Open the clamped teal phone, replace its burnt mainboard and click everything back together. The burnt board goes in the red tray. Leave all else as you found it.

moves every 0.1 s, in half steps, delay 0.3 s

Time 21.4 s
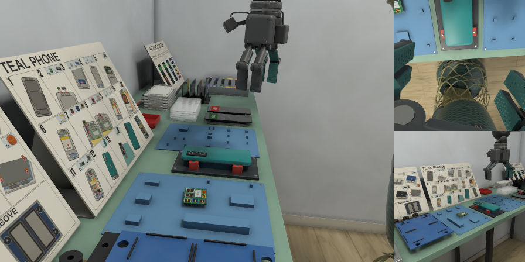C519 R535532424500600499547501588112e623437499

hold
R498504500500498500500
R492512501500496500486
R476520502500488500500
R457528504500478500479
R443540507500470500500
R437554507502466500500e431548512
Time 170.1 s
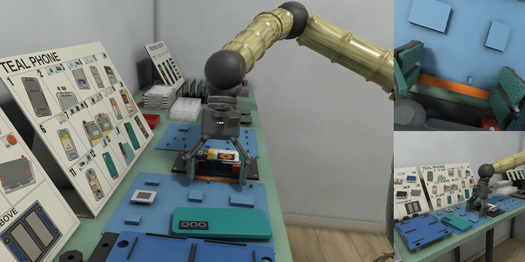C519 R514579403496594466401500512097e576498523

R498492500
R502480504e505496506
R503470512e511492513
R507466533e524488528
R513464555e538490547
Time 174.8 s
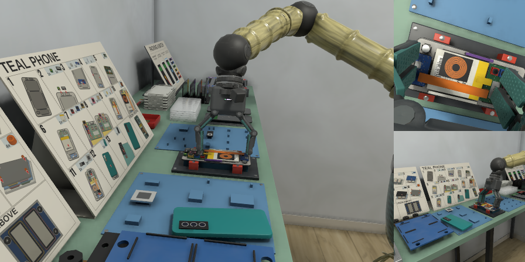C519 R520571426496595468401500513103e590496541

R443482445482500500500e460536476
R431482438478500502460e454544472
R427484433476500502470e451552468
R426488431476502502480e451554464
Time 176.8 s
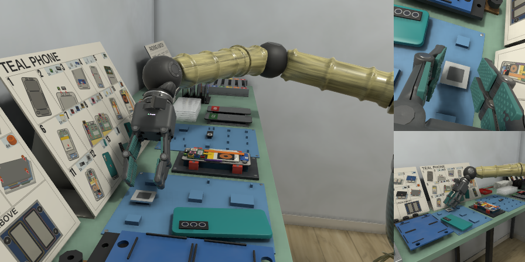C519 R478570387492571430401502513047e563529517

R500508500
R500504500
R500504500
hold
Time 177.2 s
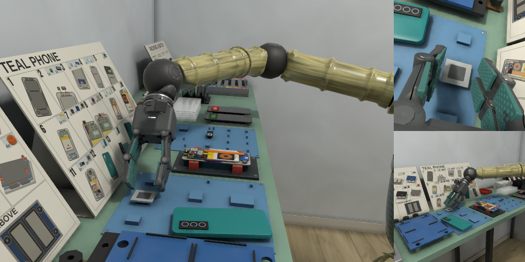C519 R479572388492571430401502513047e563530518

R500500500500500500487
hold
hold
hold
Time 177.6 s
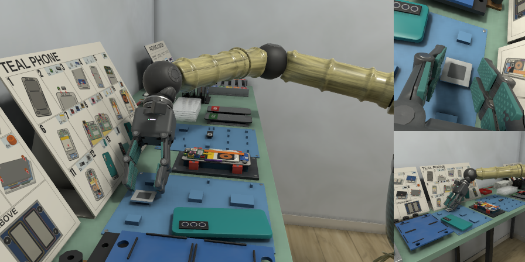C519 R478573388492571430401502513047e563531518

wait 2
R502494498500500500490
R502486500
R503478506
R509472517
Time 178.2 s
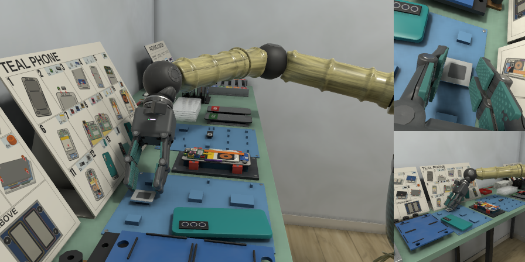C519 R478573388492571430401502513041e563531518

R524468542
R538468568e538488566
R549474587e549496581
R552484593e557498585
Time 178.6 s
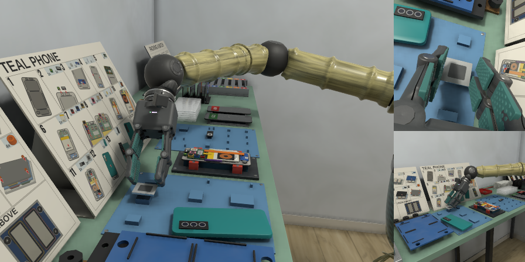C519 R480569389492571430401502513041e564528519

R554492595e561504586
R554496595
R554502595
R552504591e564516572
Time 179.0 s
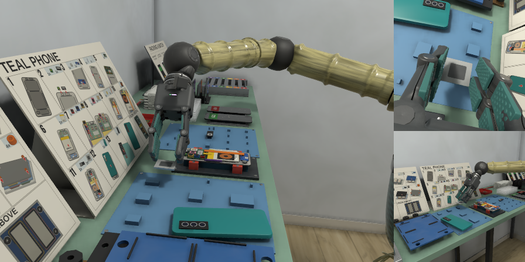C519 R489563406491570430401501514041e575525536

R542510574500498498500e553520557
R530514553
R516514527
R505510508
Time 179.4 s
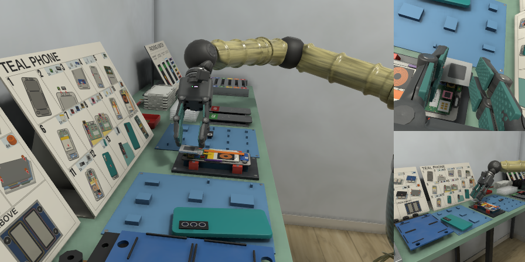C519 R501563426491570430401501514041e589527553

R500506500
hold
R500500500
hold
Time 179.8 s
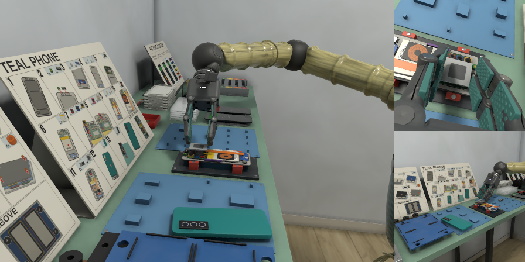C519 R505566434492570429401502513041e595529559

R500502500
R500506500500500498500
R500510500500502498500
R500510500500502498500
R500508500
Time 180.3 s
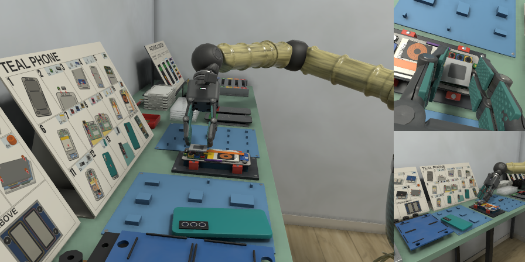C519 R505566434493570429401502513041e595529559

hold
hold
hold
R500502498500500500510
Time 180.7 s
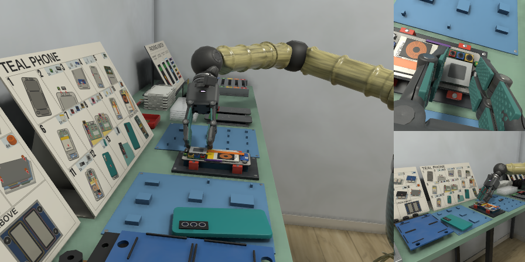C519 R505568434493571429401504514041e595529559

R500502498500500500506
hold
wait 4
R500500500
hold
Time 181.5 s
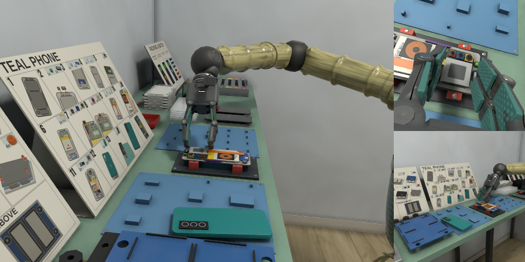C519 R505568434493571429401504514047e594529558

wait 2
R500498498
R500496498
R502490498
R500488498502500500493
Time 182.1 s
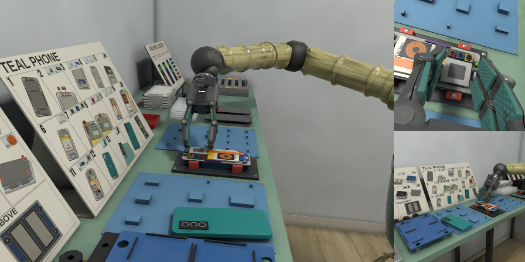C519 R505568434493570429401504514047e594529558

R499490494508500501500
R499492488518498500500
R500496482528498500500e475442462
R498500476532498499480e470430449
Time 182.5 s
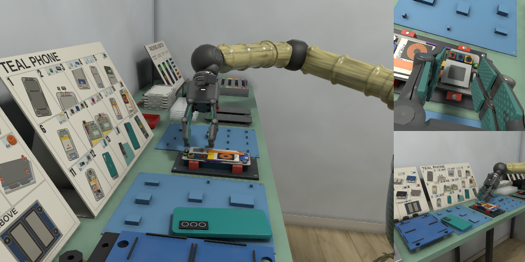C519 R505567434493571430401504514043e594528558

R498504478534500499500e471426443
R498504480530500501500e477432446
R501504486520498500500e483458462
R501504494512498501500e490480479
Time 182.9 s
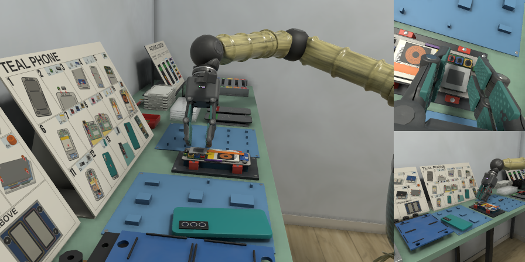C519 R504566430494582443401502513028e590517551

R498504500506500501500
R500504498
R500508498
R500512498
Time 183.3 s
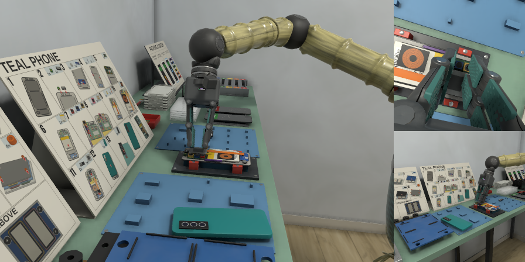C519 R504567427494590457401500512020e586507542

R500512498
R500518498
R500522496
R500524496
